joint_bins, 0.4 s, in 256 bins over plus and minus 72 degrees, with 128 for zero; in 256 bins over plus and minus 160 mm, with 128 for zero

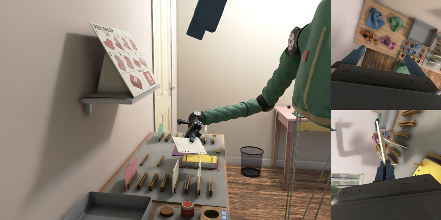R joints 2 51 -25 111 -64 51 -22, 590 -213 151, 14 95 -30, 49 -33 -81, 4. L joints 33 111 -29 105 105 -70 7, 587 761 604, 36 2 -93, 4 -100 0, 110. Torso joints 870. Base. Camera 599 1050 573, 9 -97 -21, -100 -9 -1

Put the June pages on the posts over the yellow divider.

109 129 139 133 137 109 134 0 128 128 128 128 128 128 128 255 128 128 128 128
